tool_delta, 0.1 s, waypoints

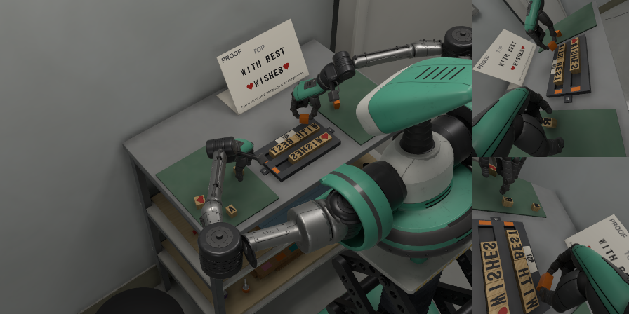R 144 1392 1396, 1 100 -1, -98 1 18, 13, tips 15 27 124, 16 65 125, 7 45 63, -10 42 56, -22 41 51. L -39 1396 1191, 0 100 0, -36 0 -93, 29, tips 15 -16 125, 15 -77 126, 6 -43 74, -10 -41 66, -22 -39 59. Base. Camera 2315, -3 75 66, 100 5 0

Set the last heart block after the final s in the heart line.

R594565504500500560487t501514496i502487496m500499501r500499501l500500500 L434582506500500577501t500500500i500499500m500500499r500500500l501500500 B500500500
